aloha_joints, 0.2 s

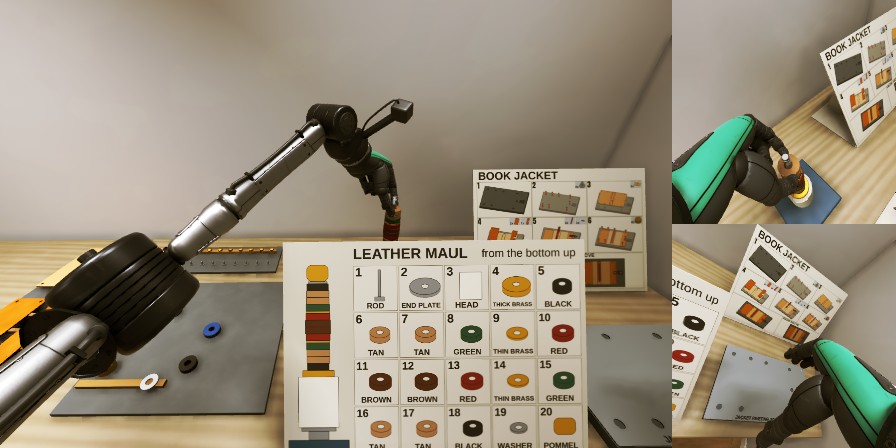R joints 88 110 -54 128 -92 78 -144, 379 -425 251, 0 0 -100, 97 -26 0, 96, tips 15 -12 123, 21 106 124, 4 106 125, -13 107 122, -28 104 102. L joints 89 7 -51 61 62 -74 35, 649 -75 233, -13 -38 -91, -96 29 1, 15, tips 15 -26 124, 15 -68 126, 7 -44 67, -10 -42 60, -21 -40 54. Torso joints 228. Base. Camera 158 6 464, 87 6 -49, 7 -100 -1
[1.546, 0.119, -0.897, 1.066, 1.079, -1.289, 0.618, 0.16, 0.015, -0.026, 0.124, 0.015, -0.068, 0.126, 0.007, -0.044, 0.067, -0.010, -0.042, 0.060, -0.021, -0.040, 0.054, 1.544, 1.917, -0.950, 2.233, -1.609, 1.370, -2.512, 1.00, 0.015, -0.012, 0.123, 0.021, 0.106, 0.124, 0.004, 0.106, 0.125, -0.013, 0.107, 0.122, -0.028, 0.104, 0.102, 0.228, 0.000, 0.000, 0.000]

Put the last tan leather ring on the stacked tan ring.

[1.546, 0.118, -0.897, 1.066, 1.079, -1.289, 0.618, 0.16, 0.014, -0.025, 0.124, 0.015, -0.068, 0.126, 0.007, -0.044, 0.066, -0.010, -0.042, 0.059, -0.021, -0.040, 0.053, 1.544, 1.917, -0.950, 2.233, -1.609, 1.370, -2.512, 1.00, 0.015, -0.012, 0.123, 0.021, 0.106, 0.124, 0.004, 0.106, 0.125, -0.013, 0.107, 0.122, -0.028, 0.104, 0.102, 0.228, 0.000, 0.000, 0.000]
